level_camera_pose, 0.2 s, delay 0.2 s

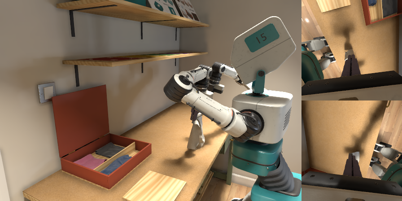R 338 382 1299, -24 97 5, 84 23 -49, 2. L 225 375 1093, -12 97 20, -76 -22 61, 3. Base. Camera 596, 0 25 97, 100 1 0
R585595575476597505584523451002 L556594523488597520424478561003 B500500500

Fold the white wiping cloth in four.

R580601577474596506584525451003 L552600526483597519416476549004
